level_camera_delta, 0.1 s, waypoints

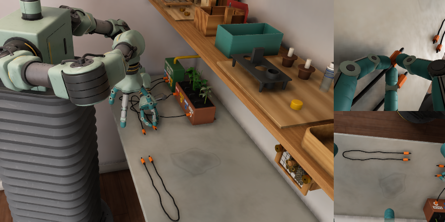R -87 615 911, 0 100 0, 12 0 99, 142, tips 0 -82 147, 71 41 147, -71 41 147. L -1 936 1272, 30 63 -72, 25 -78 -58, 9, tips 0 19 146, 9 -2 144, -10 -2 144. Base. Camera 1765, 4 56 83, 100 -7 0

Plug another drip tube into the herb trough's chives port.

R499500500500500500500 L503465518505474503491i488501494m512501494 B500500499
